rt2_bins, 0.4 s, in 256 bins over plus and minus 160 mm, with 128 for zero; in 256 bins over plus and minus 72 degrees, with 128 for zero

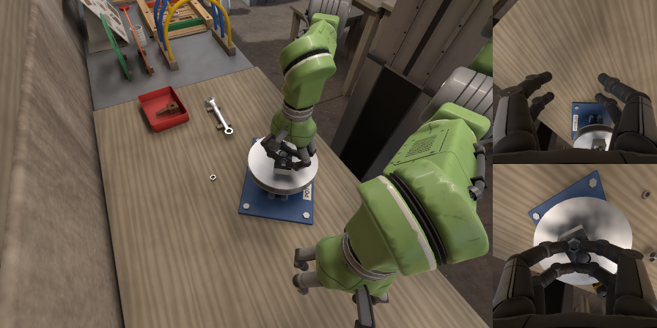R 368 49 937, 0 0 -100, 44 -90 0, 12, tips 18 -15 131, 18 14 130, -18 6 129, -18 -6 129. L 473 317 975, 0 0 -100, 78 -62 0, 69, tips 18 42 146, 18 -43 147, -18 -43 146, -18 43 146. Base. Camera 635 324 1416, -29 -52 -80, -87 49 0

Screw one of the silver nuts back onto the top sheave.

0 129 140 128 129 128 39 255 128 128 128 128 127 128 128 127 127 128 129 128 128 128 128 128 128 128 114 128 128 128 128 128 128 128 128 128 128 128 128 128 128 128
